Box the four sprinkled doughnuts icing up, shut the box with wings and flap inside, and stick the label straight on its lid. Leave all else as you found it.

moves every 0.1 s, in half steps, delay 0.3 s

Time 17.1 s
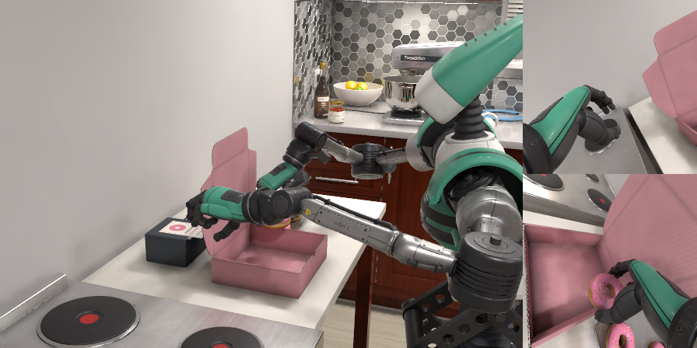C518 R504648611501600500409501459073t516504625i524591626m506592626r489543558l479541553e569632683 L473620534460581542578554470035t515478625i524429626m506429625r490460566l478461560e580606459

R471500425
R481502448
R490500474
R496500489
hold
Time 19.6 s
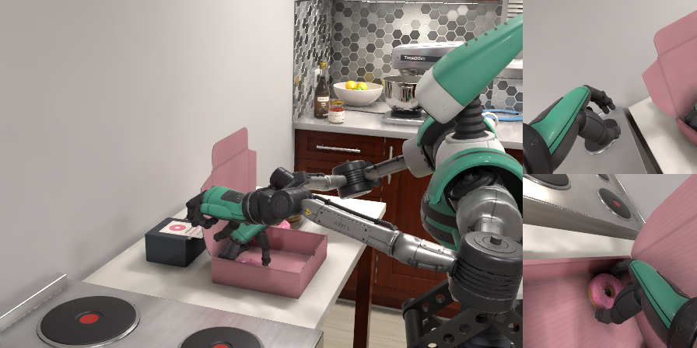C518 R490669586500600499409499459070t516505624i524589625m506590625r490542558l479541553e560639665 L473620534460581543578554470035t515478625i524429626m506429625r490460566l478461560e580606459

Rt500501500i500499500m500499500
Rt500499500i500501500m500501500
Rt500499500i500502500m500502500
Rt500498500i500502500m500502500
Rt500498500i500503500m500503500
Rt500493500i500505500m500506500r500500501l500499501
Rt500490500i500508500m500509500r500499504
Rt500492500i500507500m500506500r500499505l501497503
Rr500499505l501498503
R500498500r500499503l501498503
R500488500r500500502l500500502
R503472499r500500502l500500502
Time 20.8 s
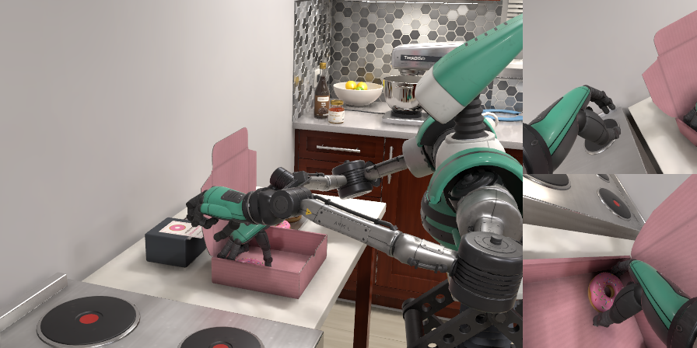C518 R490669586500600499409499459092t515493624i524600625m506600625r490541562l479539555e560639665 L473620534460581543578554470035t515478625i524429626m506429625r490460566l478461560e580606459

R508446497
R516424498
R531418513501506498500l500501501
R545428537501512498500
R554456567502518496500
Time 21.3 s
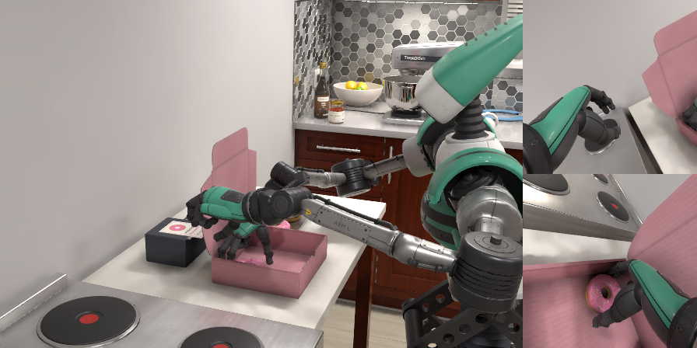C518 R491661586499600499409499459092t515493624i524600625m506600625r490540566l478538558e558635665 L473621534460581543578554470035t515478625i524429626m506429625r490460566l478461560e580606459

R558480588502522496500e537496570
R559494597502524496500l501500501e550498576
R559498597502524496500e557498575
R559498597502524494500
R559500597502526494500
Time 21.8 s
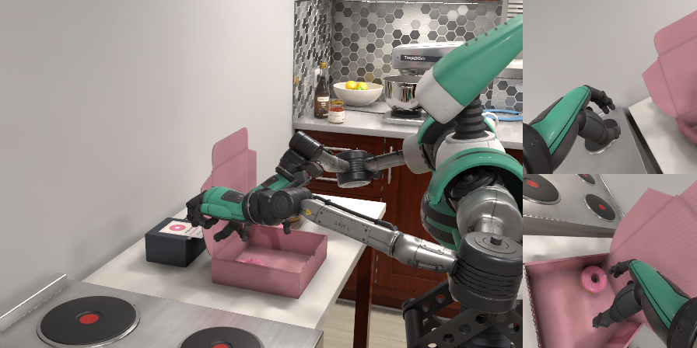C518 R503648600500600500404500472092t515493624i524600625m506600625r490540566l478539559e565633679 L473621534460581543578554470035t515478625i524429626m506429625r490460566l478461560e580606459

R551500600501526494500
R538502603501528494500
R505510605501528494500
R471518598502528496500
R447522582502526496500
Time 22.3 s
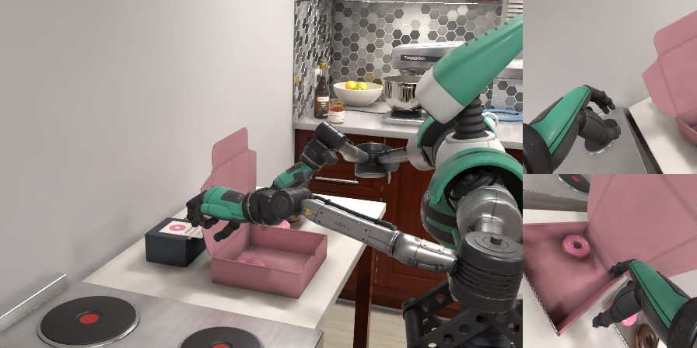C518 R517648625503600500400503494092t515493624i524600625m506600625r490540566l479539560e583631696 L473620534460581543578554470035t515478625i524429626m506429625r490460566l478461560e580605459

R441520566502522496500
R452514545501516498500
R470510529
R487504514502504501500
hold
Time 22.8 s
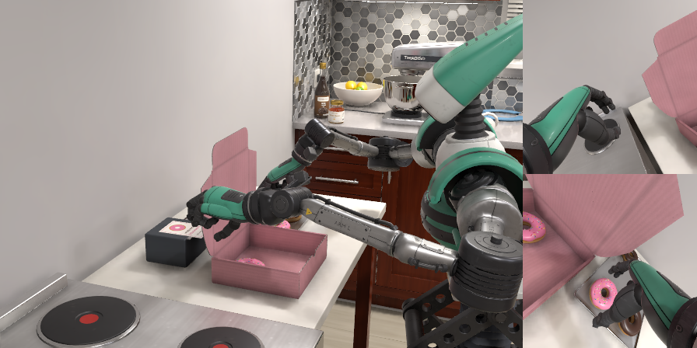C518 R508652646507600499402507516092t515493624i524600625m506600625r490540566l479539560e588630699 L473621534460581543578554470035t515478625i524429626m506429625r490460566l478461560e580605459

hold
hold
R501506498t500496499i500504499m500505500
R500514500t500495499m500506500
R501528503i500504499
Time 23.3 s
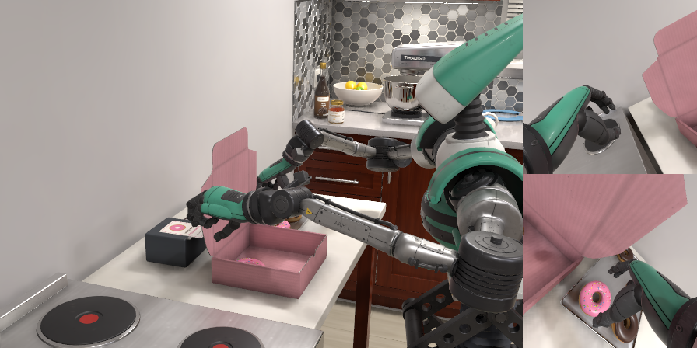C518 R506653649507600499402507519092t515493624i524600625m506600625r490540566l479539560e587630699 L473620534460581543578554470035t515478625i524429626m506429625r490460566l478461560e580605459

R503538503i500502500
R503544503e515504506
R501542503
R502538501
R501532498
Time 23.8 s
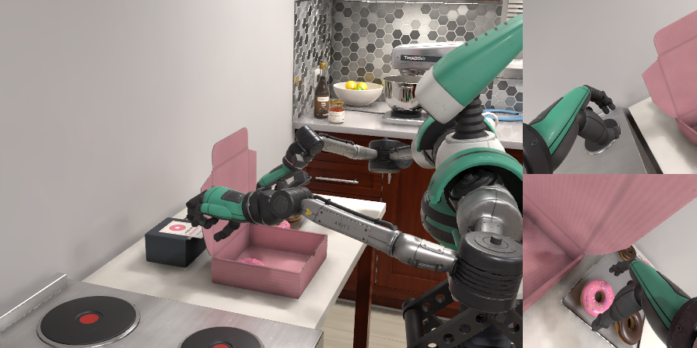C518 R506659649507600499402507519096t515488623i524606624m506606625r490540566l479539560e590632699 L473620534460581543578554470035t515478625i524429626m506429625r490460566l478461560e580606459

R500522500
R500514500
hold
hold
hold
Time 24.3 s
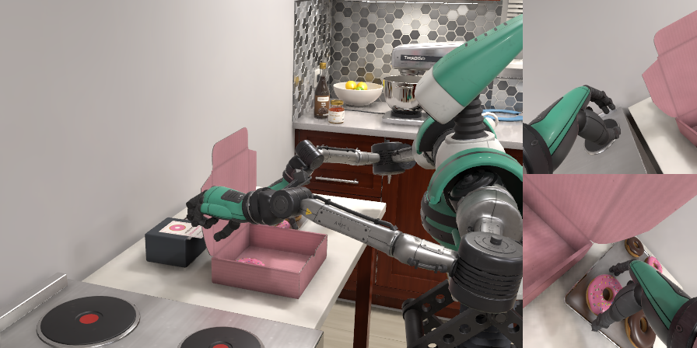C518 R506668649507600499402507518096t515488623i524605625m506606625r490540566l479539560e592634700 L473620534460581543578554470035t515478625i524429626m506429625r490460566l478461560e580606459

Rt500505501i500495501m500494500 L500500500
Rt500511501i500489501m500488500
Rt500508501i500489500m500488500
R500500500t500506500i500496499m500494500
Ri500501500
Rt500507501i500500501m500498500r500500499l500500499
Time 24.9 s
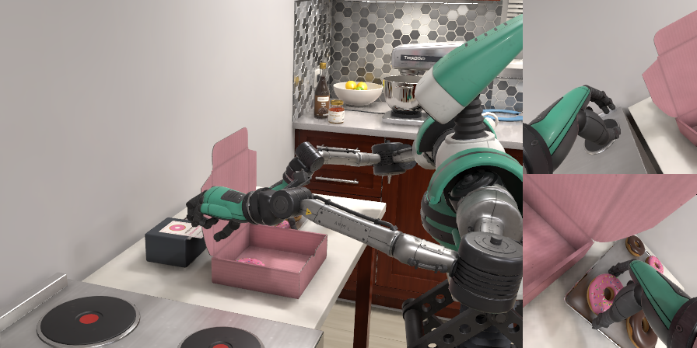C518 R506668649507600499402507519087t516495624i524597626m506598625r490540566l479539560e592634700 L473621534460581543578554470035t515478625i524429626m506429625r490460566l478461560e580606459

Rt500511501i499496501m500495500r500500497l500500497
Rl501500497
Rt500510501i500495500m500493500r500500497
Rm500492500r500500497l501501497
Ri500495500
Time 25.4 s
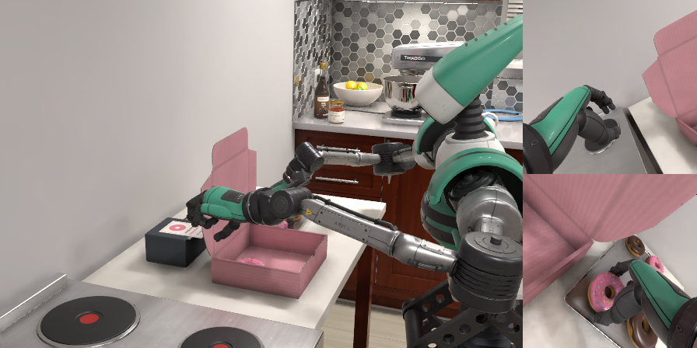C518 R506668649507600499402507519079t516500625i523594626m506595625r490540564l479539557e592634700 L473621534460581543578554470035t515478625i524429626m506429625r490460566l478461560e580606459

Rt499508500i500497500m500494500r500500497
Rt499506500m500496500r500501497l500500498
R502494501i500499500m500496500l500500498
R503482503t500505500r500501498
R503462508r500501499l500501499
